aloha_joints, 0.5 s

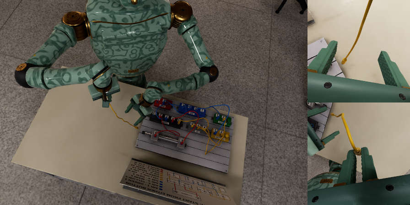R joints 102 41 -74 116 152 -133 114, 393 -163 1187, 2 1 -100, 20 -98 -1, 10. L joints 71 23 -84 111 77 -71 40, 417 -61 990, 21 -54 -82, -93 -37 1, 72. Torso joints 389. Base. Camera 830 -143 2083, -39 17 -90, 23 97 9
[1.237, 0.400, -1.470, 1.930, 1.336, -1.240, 0.697, 0.65, 1.776, 0.723, -1.286, 2.023, 2.657, -2.324, 1.994, 0.10, 0.389, 0.000, 0.000, 0.000]

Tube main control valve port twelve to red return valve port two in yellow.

[1.107, 0.375, -1.516, 1.841, 1.164, -1.136, 0.631, 0.65, 1.833, 0.856, -1.218, 1.946, 2.713, -2.376, 1.335, 0.00, 0.388, 0.000, 0.000, 0.000]
